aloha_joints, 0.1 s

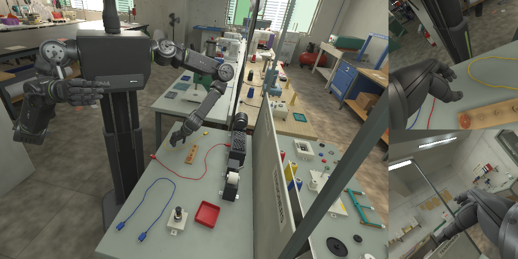R joints 18 27 -8 137 49 -40 76, 465 -78 594, 21 98 2, 92 -20 33, 81, tips 13 -10 103, 18 89 104, 3 90 105, -11 90 102, -24 88 86. L joints 45 72 -106 119 -97 50 108, 159 271 112, -19 25 -95, 47 87 13, 32, tips 12 -17 104, 18 -62 105, 3 -62 105, -10 -62 102, -23 -64 92. Torso joints 902. Base. Camera 1001 -85 798, -74 39 -54, 42 90 8
[0.787, 1.262, -1.848, 2.072, -1.691, 0.878, 1.878, 0.40, 0.012, -0.017, 0.104, 0.018, -0.062, 0.105, 0.003, -0.062, 0.105, -0.010, -0.062, 0.102, -0.023, -0.064, 0.092, 0.320, 0.477, -0.140, 2.391, 0.863, -0.691, 1.320, 1.00, 0.013, -0.010, 0.103, 0.018, 0.089, 0.104, 0.003, 0.090, 0.105, -0.011, 0.090, 0.102, -0.024, 0.088, 0.086, 0.902, 0.000, 0.000, 0.000]

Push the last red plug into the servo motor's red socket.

[0.690, 1.233, -1.832, 2.109, -1.831, 0.635, 2.219, 0.41, 0.012, -0.016, 0.104, 0.018, -0.062, 0.105, 0.003, -0.062, 0.105, -0.010, -0.062, 0.102, -0.023, -0.063, 0.091, 0.320, 0.477, -0.140, 2.391, 0.863, -0.692, 1.321, 1.00, 0.013, -0.010, 0.103, 0.018, 0.089, 0.104, 0.003, 0.090, 0.105, -0.011, 0.090, 0.102, -0.024, 0.088, 0.086, 0.902, 0.000, 0.000, 0.000]
